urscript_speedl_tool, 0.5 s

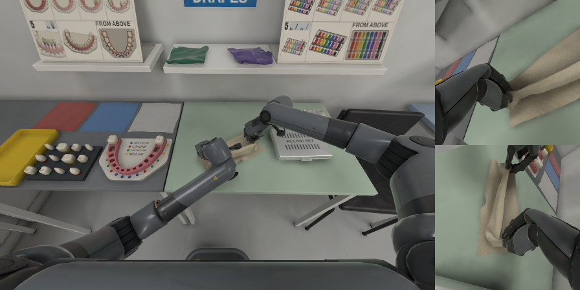R 178 586 492, 27 95 17, -96 25 9, 0, tips 17 43 121, 24 57 124, 6 55 123, -14 43 57. L -39 593 387, 1 100 0, 51 -1 -86, 0, tips 17 -42 121, 24 -58 124, 6 -57 123, -14 -43 57. Base. Head 0 52. Camera 1420, 0 79 61, 100 0 0

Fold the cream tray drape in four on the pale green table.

speedl(in_tool([0.021, -0.010, 0.018, -0.04, 0.05, 0.14]), a=5) # right
rq_move(255) # right
set_thumb([0.000, 0.000, 0.000]) # right
set_index([0.000, 0.000, 0.000]) # right
set_middle([0.000, 0.000, 0.000]) # right
set_ring([0.000, 0.000, 0.000]) # right
speedl(in_tool([-0.008, 0.007, 0.015, 0.00, 0.01, 0.03]), a=5) # left
rq_move(255) # left
set_thumb([0.000, 0.000, 0.000]) # left
set_index([0.000, 0.000, 0.000]) # left
set_middle([0.000, 0.000, 0.000]) # left
set_ring([0.000, 0.000, 0.000]) # left
set_base([0.000, 0.000, 0.000])
set_head([0.00, 0.00])
